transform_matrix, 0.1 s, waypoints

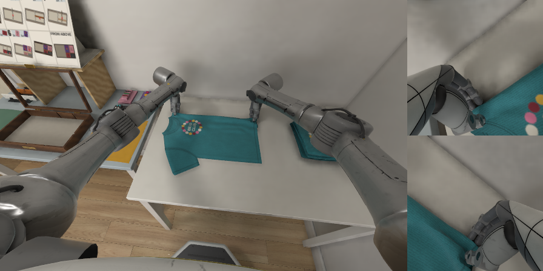R 797 -193 30, -34 0 -94, 94 1 -34, 19, tips 16 33 134, 25 68 135, 7 68 135, -11 69 131. L 800 234 31, -34 0 -94, -94 -1 34, 17, tips 16 -34 135, 25 -67 135, 6 -67 135, -11 -68 131. Base. Head 6 50. Camera 134 8 660, 63 7 -77, 10 -99 0
right matrix: -0.012 0.940 -0.340 0.797 1.000 0.011 -0.003 -0.193 0.001 -0.340 -0.940 0.030; gripper: 0.019; thumb: 0.016 0.033 0.134; index: 0.025 0.068 0.135; middle: 0.007 0.068 0.135; ring: -0.011 0.069 0.131
left matrix: 0.007 -0.941 -0.338 0.800 -1.000 -0.008 0.002 0.234 -0.004 0.338 -0.941 0.031; gripper: 0.017; thumb: 0.016 -0.034 0.135; index: 0.025 -0.067 0.135; middle: 0.006 -0.067 0.135; ring: -0.011 -0.068 0.131
base: 0.000 0.000 0.000
head: 0.104 0.881

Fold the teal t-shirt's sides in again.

right matrix: -0.011 0.940 -0.340 0.800 1.000 0.011 -0.003 -0.193 0.001 -0.340 -0.940 0.031; gripper: 0.026; thumb: 0.015 0.029 0.134; index: 0.025 0.073 0.135; middle: 0.007 0.073 0.135; ring: -0.011 0.073 0.131
left matrix: 0.007 -0.941 -0.338 0.804 -1.000 -0.008 0.002 0.234 -0.004 0.338 -0.941 0.032; gripper: 0.024; thumb: 0.015 -0.030 0.135; index: 0.025 -0.071 0.135; middle: 0.006 -0.071 0.135; ring: -0.011 -0.073 0.131
